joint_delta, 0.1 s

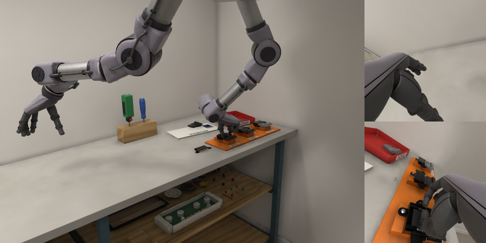R joints -31 9 76 -21 -82 158, 23 -460 834, -5 -19 -98, -80 -58 15, 0, tips 16 35 108, 22 57 109, 5 45 65, -12 42 58, -28 40 53. L joints 29 -15 55 160 49 -169, 623 5 996, 0 0 -100, -100 0 0, 96, tips 15 12 123, 26 -105 124, 5 -106 125, -16 -106 122, -40 -102 103. Torso joints 788. Base. Camera -12 842 1298, 18 -94 -29, -98 -18 -3

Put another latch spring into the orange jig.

R493502515502491497501t500499501i500500500m500500499r500500500l500500499 B500500500
